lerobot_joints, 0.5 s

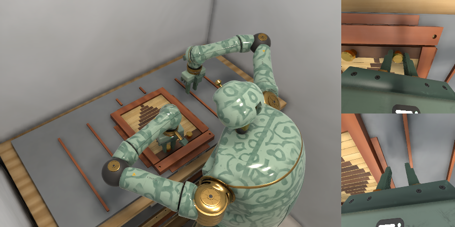R joints 140 65 -122 118 133 -100 100, 458 -315 99, 0 1 -100, -35 -94 -1, 35. L joints 102 16 -85 118 129 -116 -71, 385 12 63, -1 0 -100, 53 85 -1, 27. Torso joints 202. Base. Camera 42 663 1137, 31 -58 -76, -85 -52 5
{"right_j1.pos": 139.7, "right_j2.pos": 64.7, "right_j3.pos": -122.4, "right_j4.pos": 118.4, "right_j5.pos": 133.4, "right_j6.pos": -99.8, "right_j7.pos": 99.8, "right_grip.pos": 32, "left_j1.pos": 102.2, "left_j2.pos": 16.0, "left_j3.pos": -85.2, "left_j4.pos": 118.2, "left_j5.pos": 129.1, "left_j6.pos": -116.0, "left_j7.pos": -71.3, "left_grip.pos": 24, "t1.pos": 201.9, "forward.pos": 0.0, "left.pos": 0.0, "turn_left.pos": 0.0}

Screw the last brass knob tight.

{"right_j1.pos": 139.6, "right_j2.pos": 64.7, "right_j3.pos": -122.4, "right_j4.pos": 118.3, "right_j5.pos": 133.3, "right_j6.pos": -99.7, "right_j7.pos": 99.7, "right_grip.pos": 32, "left_j1.pos": 91.9, "left_j2.pos": 14.4, "left_j3.pos": -75.7, "left_j4.pos": 118.0, "left_j5.pos": 133.2, "left_j6.pos": -133.0, "left_j7.pos": -126.1, "left_grip.pos": 17, "t1.pos": 202.4, "forward.pos": -0.1, "left.pos": -0.1, "turn_left.pos": 0.0}
